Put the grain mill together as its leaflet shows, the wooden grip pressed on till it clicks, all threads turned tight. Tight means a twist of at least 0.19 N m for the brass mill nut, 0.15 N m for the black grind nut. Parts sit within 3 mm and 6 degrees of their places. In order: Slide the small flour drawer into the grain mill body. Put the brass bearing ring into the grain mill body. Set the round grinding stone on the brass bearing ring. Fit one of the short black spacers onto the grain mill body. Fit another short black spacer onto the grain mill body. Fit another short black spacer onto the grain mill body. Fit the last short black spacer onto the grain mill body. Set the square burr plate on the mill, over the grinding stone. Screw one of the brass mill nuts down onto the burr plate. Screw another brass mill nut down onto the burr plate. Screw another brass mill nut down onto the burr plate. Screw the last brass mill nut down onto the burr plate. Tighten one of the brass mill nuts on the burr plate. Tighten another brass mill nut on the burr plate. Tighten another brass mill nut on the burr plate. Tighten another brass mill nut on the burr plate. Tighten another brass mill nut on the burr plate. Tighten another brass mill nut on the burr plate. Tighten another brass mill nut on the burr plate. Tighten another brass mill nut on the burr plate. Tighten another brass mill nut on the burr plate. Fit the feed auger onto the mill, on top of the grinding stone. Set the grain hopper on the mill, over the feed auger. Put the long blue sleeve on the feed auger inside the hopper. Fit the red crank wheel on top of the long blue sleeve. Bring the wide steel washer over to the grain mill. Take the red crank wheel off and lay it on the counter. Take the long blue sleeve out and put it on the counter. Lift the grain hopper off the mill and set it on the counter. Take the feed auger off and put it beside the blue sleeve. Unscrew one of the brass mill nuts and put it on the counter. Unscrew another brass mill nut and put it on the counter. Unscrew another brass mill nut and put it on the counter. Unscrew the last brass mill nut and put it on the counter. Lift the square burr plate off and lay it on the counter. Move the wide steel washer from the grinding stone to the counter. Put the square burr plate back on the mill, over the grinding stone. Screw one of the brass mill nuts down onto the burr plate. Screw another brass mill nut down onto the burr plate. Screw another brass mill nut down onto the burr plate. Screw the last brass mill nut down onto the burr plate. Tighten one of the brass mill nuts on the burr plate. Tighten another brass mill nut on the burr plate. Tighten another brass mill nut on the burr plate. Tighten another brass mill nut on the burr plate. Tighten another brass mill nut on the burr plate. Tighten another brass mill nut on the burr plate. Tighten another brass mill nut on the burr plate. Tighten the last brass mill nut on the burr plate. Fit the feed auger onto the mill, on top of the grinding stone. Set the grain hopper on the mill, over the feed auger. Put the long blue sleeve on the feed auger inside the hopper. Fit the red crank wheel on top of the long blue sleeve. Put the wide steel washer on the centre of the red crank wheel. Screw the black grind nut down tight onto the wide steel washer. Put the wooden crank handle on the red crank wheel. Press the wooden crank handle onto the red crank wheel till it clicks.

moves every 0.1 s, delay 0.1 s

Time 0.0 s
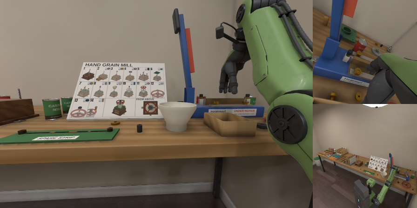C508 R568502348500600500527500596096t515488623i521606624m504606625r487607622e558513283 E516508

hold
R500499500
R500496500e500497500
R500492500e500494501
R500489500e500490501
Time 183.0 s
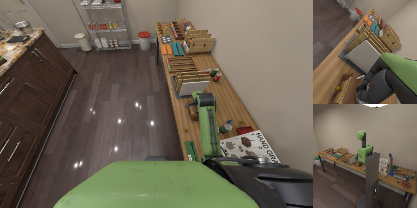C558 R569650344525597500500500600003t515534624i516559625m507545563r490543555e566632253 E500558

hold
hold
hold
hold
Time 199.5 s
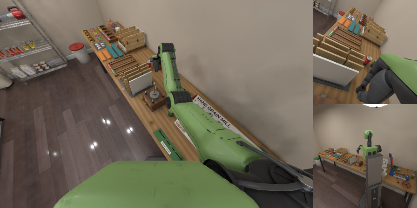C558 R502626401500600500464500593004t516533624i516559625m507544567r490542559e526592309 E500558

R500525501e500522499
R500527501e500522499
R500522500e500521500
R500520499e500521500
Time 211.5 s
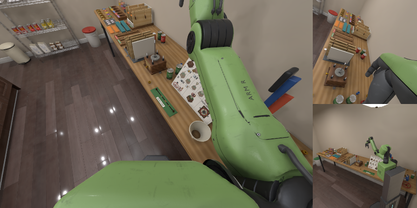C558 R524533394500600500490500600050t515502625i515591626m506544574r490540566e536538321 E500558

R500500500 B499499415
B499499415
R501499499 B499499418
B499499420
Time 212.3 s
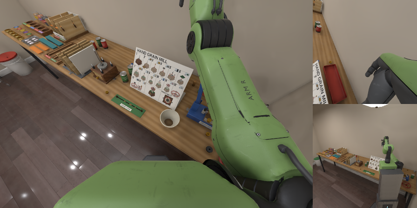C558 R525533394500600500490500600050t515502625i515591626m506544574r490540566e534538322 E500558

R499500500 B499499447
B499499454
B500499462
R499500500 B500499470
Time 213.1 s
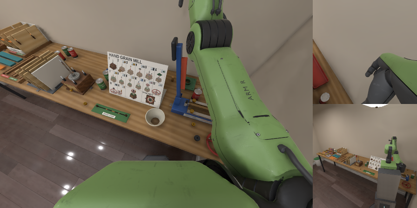C558 R524533394499600500490500600050t515502625i515591626m506544574r490540566e536538321 E500558

hold
hold
hold
R507513506500505503500 B500500500
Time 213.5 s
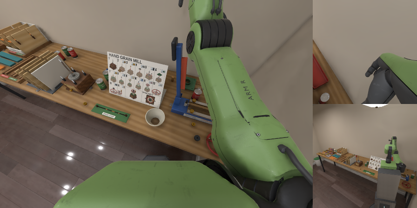C558 R524533394500600500490500600050t515502625i515591626m506544574r490540566e536537321 E500558

R515528513500510506500
R521540517501513508500
R524543518501514508500
R525545516501515508500
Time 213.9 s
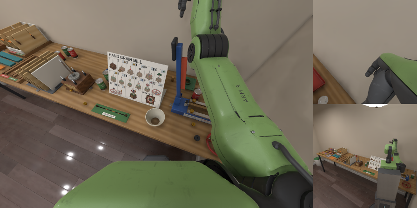C558 R530545399491600501505499600050t515502625i515591626m506544574r490540566e539546322 E500558

R524545513501515508500
R525545510502515508500
R526545509502515507500
R528546507502515507500
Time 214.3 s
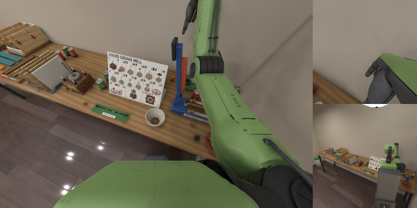C558 R541566405479598507529499596050t515502625i515591626m506544574r490540566e547566321 E500558

R528546504502515506500
R528546501502515506500
R528546499503515506500
R528546496503515505500
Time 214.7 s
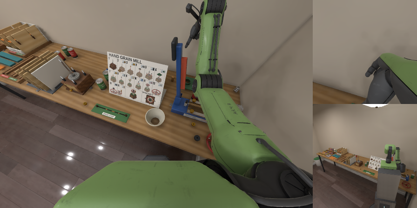C558 R551583407473595514547500588050t515502625i515591626m506544574r490540566e551578318 E500558

R528545494503514505500
R527545492503513504500
R524547491503512504500
R518549492502509503500
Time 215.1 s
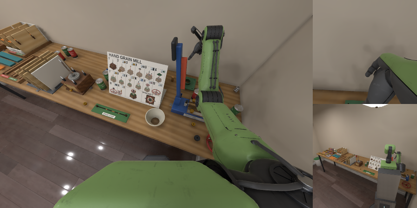C558 R563605404470592525565500576050t515502625i515591626m506544574r490540566e559597308 E500558

R511551495502505501500
R505552498
R501552499500500500500
R500551500
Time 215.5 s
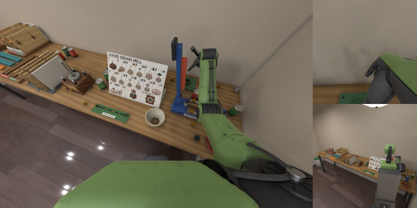C558 R566627403470591528568500573050t515502625i515591626m506544574r490540566e560606301 E500558

R500548500500499500500
R500539499
R500530499500499500500
R500516499
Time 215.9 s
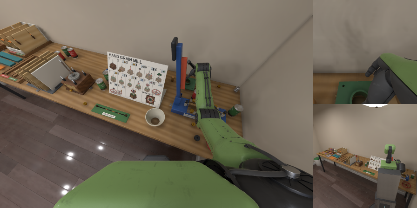C558 R566642403470591527567500574050t515502625i515591626m506544574r490540566e560609298 E500558

hold
hold
hold
hold
R501515501
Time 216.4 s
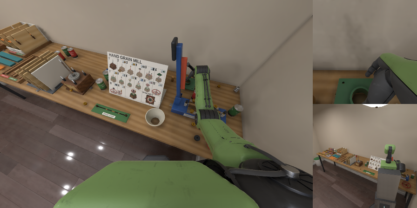C558 R566645403470591527567500574050t515502625i515591626m506544574r490540566e560610297 E500558

R501529501500499500500
R501532500
R501524500
R500513500
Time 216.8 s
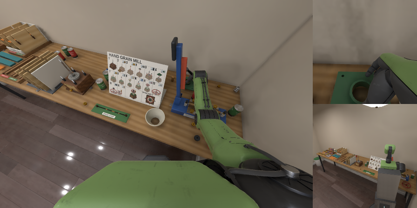C558 R567655403470591527567500575050t515502625i515591626m506544574r490540566e559610297 E500558

R500504500
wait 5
R500500500
hold
hold
hold
Rt500504500i500497500
hold
hold
Rt500503500i500497500
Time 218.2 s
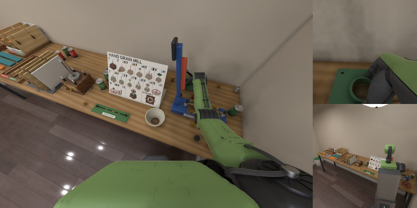C558 R567658403469591527567500575046t515506625i515589626m506544574r490540566e559610297 E500558

Rt500503500
Rt500503500i500497500
Rt500503500i500497500
Rt500503500
Rt500503500i500497500
Rt500503500i500496500
Rt500503500
Rt500498500i500501500
Rt501506499i501493499m500500499
Rt501515498i501485498m500500497r500500497
Rt501522497i502478497
Ri502480497m500500497r500500497
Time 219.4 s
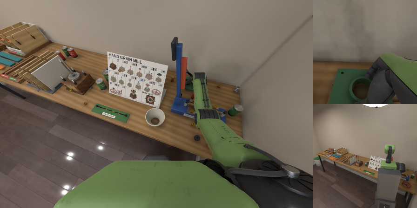C558 R567658403469591527567500575035t515512624i515581625m506544573r490540565e559610297 E500558

Rt501523496i502477496m500500497r500500497
Rm500500497
Rm500500497r500500497
Rt502523496m500500497r500501497
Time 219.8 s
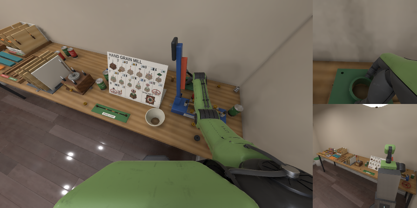C558 R567658403469591527567500575033t515513624i515580625m506544569r490540561e559610297 E500558

hold
R500495500m500500497r500501498
R500485500
R500482501m500501498r500501498
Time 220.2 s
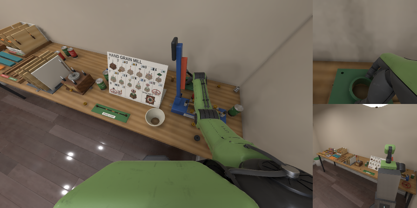C558 R567657403469591527567500575033t515513624i514580625m506544566r490541558e559610297 E500558

R500487500
R500494499
hold
hold
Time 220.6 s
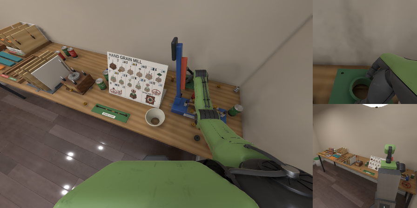C558 R567653403470591527567500574034t515513624i514580625m506545564r490542556e560610297 E500558

R499497500
R499492500e500494500
R499485500e500486500
R500478500e500480500
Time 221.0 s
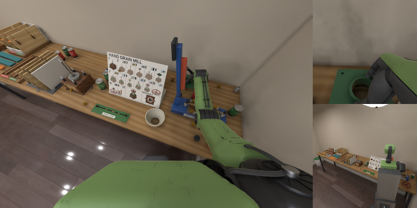C558 R567652403470591527567500574034t515513624i514580625m506545564r490542556e559610297 E500558

R500473499e500479500
R500471499e501479500
R500475499e500479500
R500478499e500479500
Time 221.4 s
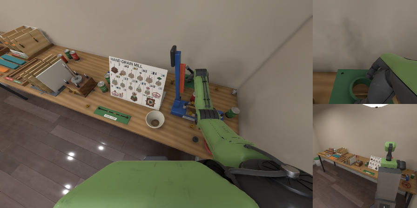C558 R567651403470591527567500574034t515513624i514580625m506545564r490542556e560610297 E500558

R500479499e500479500
R500476500e500478500
R500477500e500478500
R499476499e500479500
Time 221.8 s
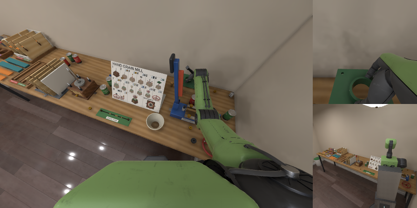C558 R567651403470591527567500574034t515513624i514580625m506545564r490542556e560608297 E500558

R499477499e500479500
R499477500e500478500
R500478500e500478500
R500480499e500479500
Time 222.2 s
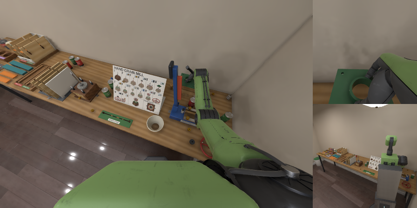C558 R567651403470591527567500574034t515513624i514580625m506545564r490542556e560610297 E500558

R500485499e500481500
Re500489500
hold
Rt501523496m500500499r500501500
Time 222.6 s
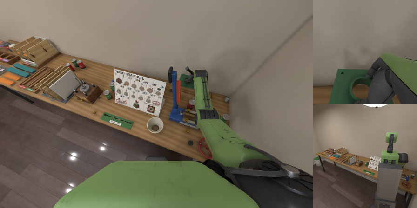C558 R567653403470591527567500574034t515513624i514580625m506545564r490542556e559610297 E500558

hold
hold
R500481499500501500500
R500465500
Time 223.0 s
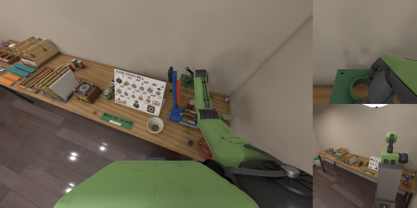C558 R567652403470592527567500574034t514513624i514580625m506545563r490543556e560610297 E500558

R500452500502501500500
R499449499502501500500
R499446497503501500500
R498446496504501500500
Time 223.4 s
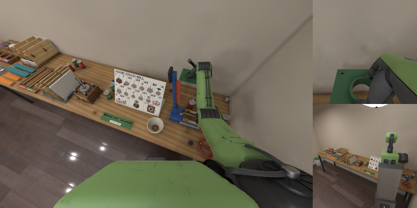C558 R567633403470591529568499573034t513513624i514580625m506545563r490543556e561608298 E500558

R497447493505501500500
R497447490505501499500
R496449487505501499500
R496449484505501500500
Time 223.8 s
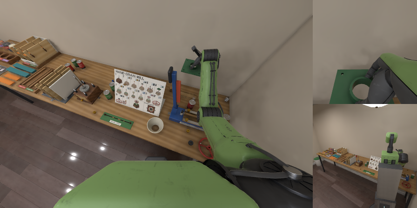C558 R567614400471589535569494572034t513513624i514580625m506545563r490543556e562607299 E500558

R495450481506501500500
R495451478506501499500
R494454475505500499500
R494455472505501500500
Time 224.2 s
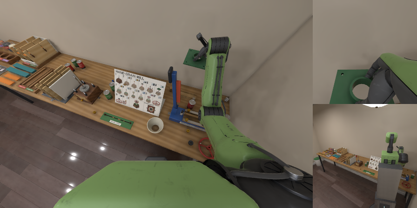C558 R565594393472586543570487570034t513513624i514580625m506545563r490543556e563606300 E500558

R493458469506501500500
R493459466506501500500
R492462463506500499500
R492465462506500499500t504523496
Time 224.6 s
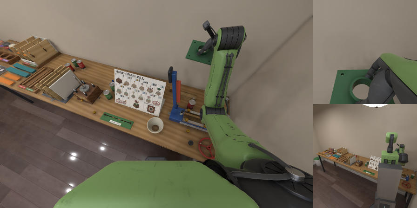C558 R563576381473582550571481568034t513513624i514580625m506545563r490543556e565604301 E500558

R493471463505501500500
R494477467504501500500
R496487480
hold
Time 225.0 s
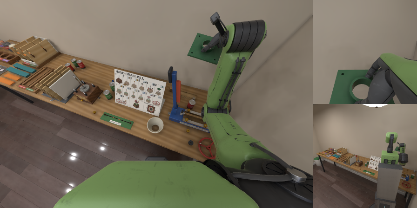C558 R561564366474578557572476565034t514513624i514580625m506545563r490543556e566603302 E500558

hold
hold
hold
hold
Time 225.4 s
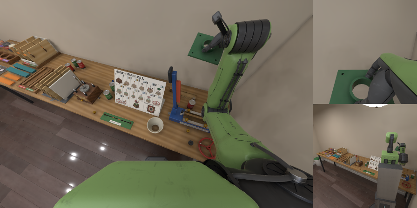C558 R560563364474578557572476565034t514513624i514580625m506545563r490543556e566602302 E500558

R499498498
R498497498
hold
hold
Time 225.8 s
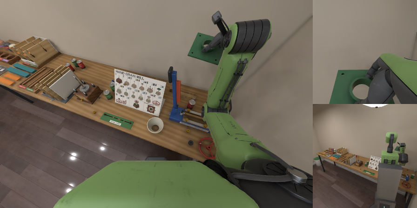C558 R560562364474578557571476566034t514513624i514580625m506545563r490543556e565602302 E500558

hold
B500500502
B500500507
B500500514
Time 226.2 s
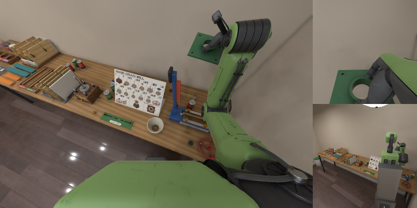C558 R560562364474578557571476566034t514513624i514580625m506545563r490543556e565602302 E500558

B500500523
R498499500501500500500 B500500531
B500500538
R498499500500500500500 B500500544
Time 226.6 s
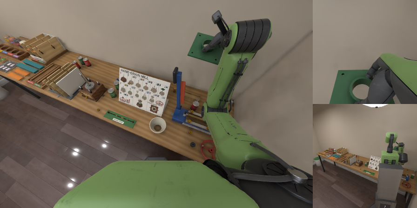C558 R560562364474578557571475566034t514513624i514580625m506545563r490543556e565602302 E500558

B500500551
B500500558
B500500563
B500500568
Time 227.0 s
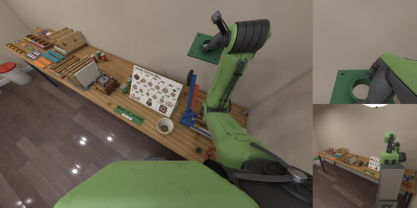C558 R560562364474578557571476566034t514513624i514580625m506545563r490543556e565602302 E500558

B500500573
B500500577
R498498499 B500500580
B500500583
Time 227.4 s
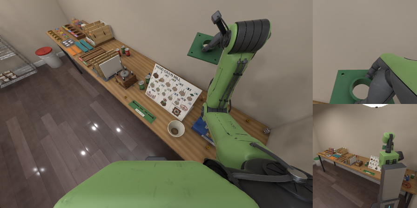C558 R560562364474578557571476566034t514513624i514580625m506545563r490543556e563602304 E500558

B500500585
B500500586
B500500587
B500500587
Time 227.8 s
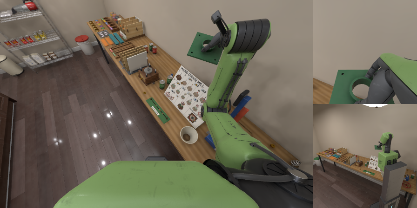C558 R560562364474578557571476566034t514513624i514580625m506545563r490543556e565602302 E500558

B500500586
B500500584
Rt501523496 B500500582
B500500579
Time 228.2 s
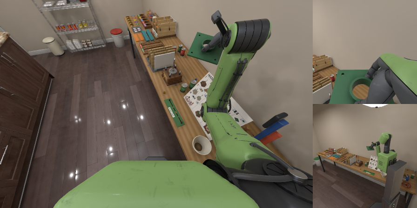C558 R560562364474578557571476566034t514513624i514580625m506545563r490543556e563602304 E500558

B500500575
B500500571
B500500566
B500500561
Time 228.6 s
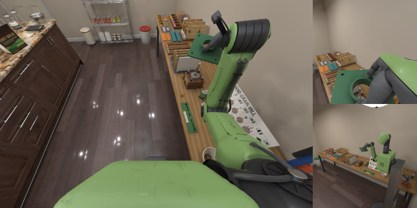C558 R560562364474578557571476566034t513513624i514580625m506545563r490543556e563602304 E500558

B500500555
R500498498 B500500548
Rt504523496 B500500541
B500500534
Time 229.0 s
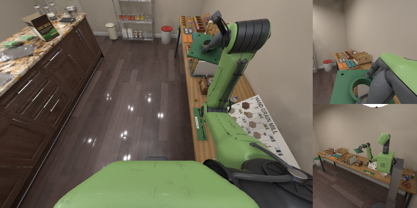C558 R560562364474578557571476566034t513513624i514580625m506545563r490543556e564602303 E500558

R501499499 B500500527
B500500519
B501500511
R500498498
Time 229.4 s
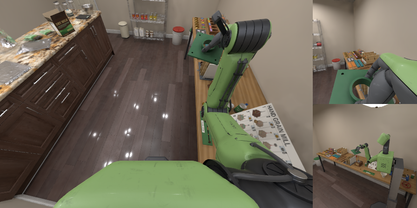C558 R560562364474578557571476566034t514513624i514580625m506545563r490543556e566602302 E500558

B504500500
B508500500
B514500500
B520500500
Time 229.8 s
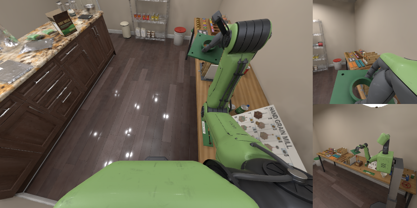C558 R560562364474578557571475565034t514513624i514580625m506545563r490543556e565602303 E500558

B526500500
B531500501
B536500501
B541500501
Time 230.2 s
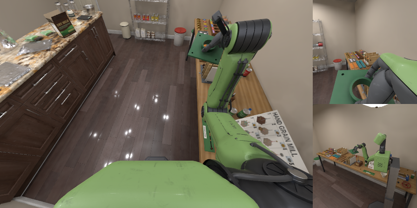C558 R560562364474578557571475565034t514513624i514580625m506545563r490543556e566602302 E500558

B546500500
B550500500
B555500500
B559500501
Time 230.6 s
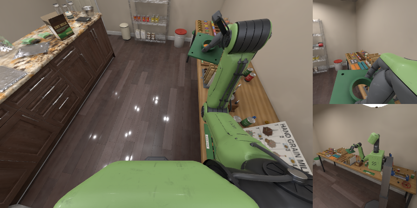C558 R560562364474578557571475565034t514513624i514580625m506545563r490543556e566602303 E500558

B562500501
B565500501
B567500501
B570500501
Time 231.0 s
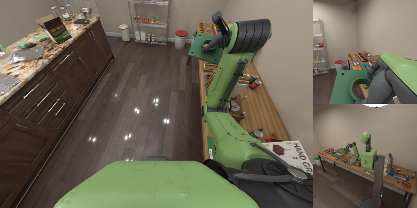C558 R560562364474578557571476566034t514513624i514580625m506545563r490543556e565602306 E500558

B572500501
R500499500 B575500500
B576500500
B577500501
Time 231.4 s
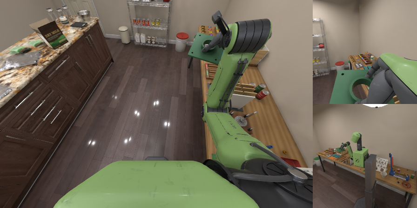C558 R560562364474578557571475565034t514513624i514580625m506545563r490543556e565602303 E500558

B577500501
B577500501
B576500501
B575500501
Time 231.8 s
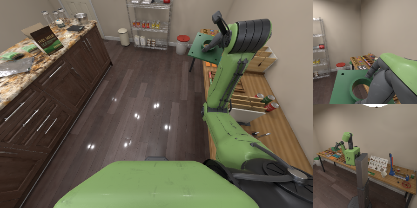C558 R560562364474578557572476565034t514513624i514580625m506545563r490543556e565602306 E500558

B575500501
B573500500
B571500500
B568500501
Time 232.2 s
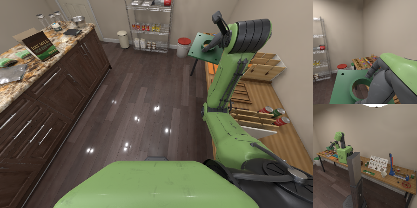C558 R560562364474578557572476565034t514513624i514580625m506545563r490543556e566602302 E500558

B566500501
B563500501
B559500500
B555500501
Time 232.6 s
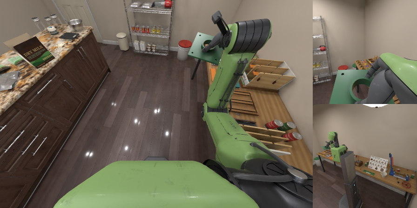C558 R560562364474578557572476565034t514513624i514580625m506545563r490543556e566602302 E500558

B551500501
B547500500
B542500500
B538500500
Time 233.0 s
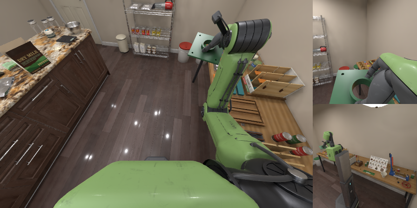C558 R560562364474578557572476566034t514513624i514580625m506545563r490543556e566602304 E500558

B533500501
B527500500
B521500500
B516500500
